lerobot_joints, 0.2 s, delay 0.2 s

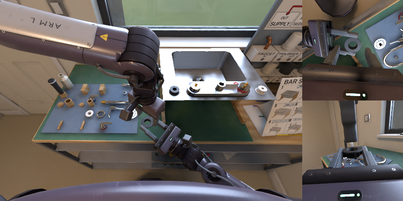R joints -18 43 -42 124 6 20 17, 364 14 185, 59 78 19, 80 -60 0, 46. L joints 120 18 -105 118 -71 21 -27, 364 13 228, 1 -2 -100, 60 80 -1, 63. Torso joints 764. Base. Head 0 53. Camera 128 -1 646, 60 0 -80, 0 -100 0
{"right_j1.pos": -17.8, "right_j2.pos": 43.2, "right_j3.pos": -41.9, "right_j4.pos": 123.8, "right_j5.pos": 5.8, "right_j6.pos": 19.7, "right_j7.pos": 17.4, "right_grip.pos": 42, "left_j1.pos": 119.7, "left_j2.pos": 17.8, "left_j3.pos": -105.4, "left_j4.pos": 117.9, "left_j5.pos": -70.5, "left_j6.pos": 21.5, "left_j7.pos": -26.5, "left_grip.pos": 57, "t1.pos": 763.6, "forward.pos": 0.0, "left.pos": 0.0, "turn_left.pos": 0.0, "pan.pos": 0.0, "tilt.pos": 53.0}

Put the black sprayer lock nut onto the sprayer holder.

{"right_j1.pos": -17.7, "right_j2.pos": 43.2, "right_j3.pos": -41.8, "right_j4.pos": 123.9, "right_j5.pos": 5.8, "right_j6.pos": 19.5, "right_j7.pos": 17.4, "right_grip.pos": 33, "left_j1.pos": 124.6, "left_j2.pos": 17.5, "left_j3.pos": -106.8, "left_j4.pos": 117.9, "left_j5.pos": -68.4, "left_j6.pos": 25.7, "left_j7.pos": -26.0, "left_grip.pos": 57, "t1.pos": 762.8, "forward.pos": 0.0, "left.pos": -0.2, "turn_left.pos": 0.0, "pan.pos": 0.1, "tilt.pos": 52.9}
